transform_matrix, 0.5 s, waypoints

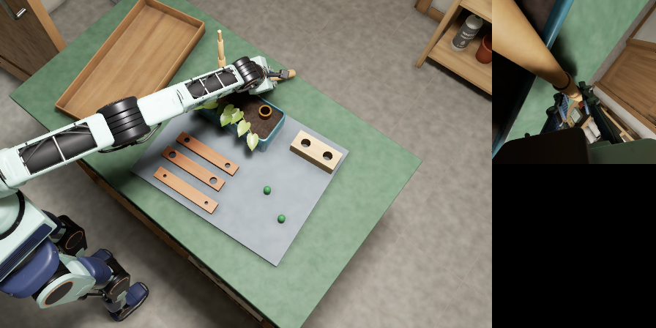R 841 -188 58, 57 9 -82, 49 77 42, 25. Base. Camera 181 -638 1276, 29 24 -93, 64 -76 0
matrix: -0.664 0.487 0.567 0.841 0.638 0.765 0.090 -0.188 -0.390 0.421 -0.819 0.058; gripper: 0.025
base: 0.000 0.000 0.000

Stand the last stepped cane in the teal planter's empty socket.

matrix: -0.669 0.484 0.563 0.836 0.637 0.765 0.099 -0.198 -0.383 0.425 -0.820 0.088; gripper: 0.000
base: 0.000 0.000 -0.001
